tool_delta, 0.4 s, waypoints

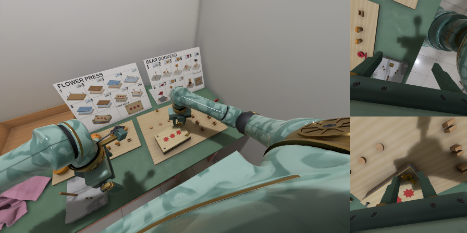R 23 547 375, 1 100 1, 99 -1 15, 42. L -203 409 94, 0 100 0, 55 0 -84, 110. Base. Camera 1441, 0 79 61, 100 0 0

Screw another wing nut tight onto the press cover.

R500501499500500417500 L500500500 B500500500
